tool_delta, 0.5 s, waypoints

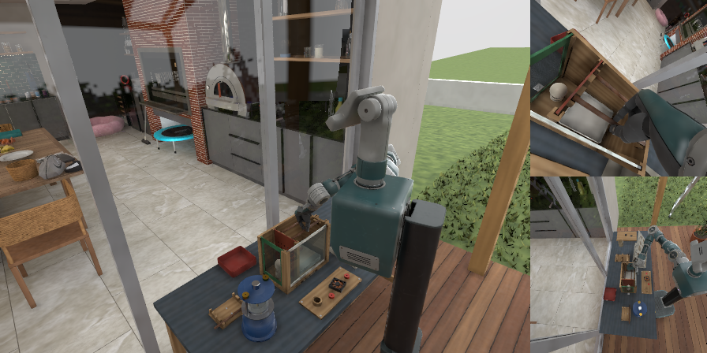R 144 814 1150, 17 98 -3, -65 14 75, 0, tips 16 37 125, 17 57 126, 7 44 64, -10 43 58, -22 41 52. Base. Camera 1803, -2 43 90, 100 5 0

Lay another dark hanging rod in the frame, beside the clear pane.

R500501510500505499501t501509497i501490497m500500500r500499500l500500501 B500500500
